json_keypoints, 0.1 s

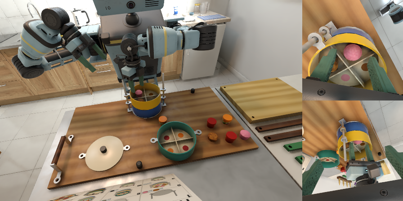R 352 -184 1139, 16 50 -85, -95 30 0, 110. L 386 -32 1001, 0 0 -100, -69 73 0, 56. Base. Camera 973 -30 1410, -75 8 -66, 16 98 -7
{"right": {"points": [332.5, -243.3, 1241.3, 413.4, -203.4, 1139.0, 289.6, -164.0, 1138.8]}, "left": {"points": [386.3, -32.4, 1121.2, 360.3, -4.4, 1001.3, 412.3, -59.2, 1001.0]}, "base": [0.0, 0.0, 0.000]}

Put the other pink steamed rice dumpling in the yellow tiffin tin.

{"right": {"points": [332.5, -243.2, 1241.2, 413.5, -203.3, 1138.9, 289.7, -163.9, 1138.7]}, "left": {"points": [404.2, -15.8, 1140.7, 377.4, 13.6, 1020.9, 431.5, -43.2, 1020.5]}}
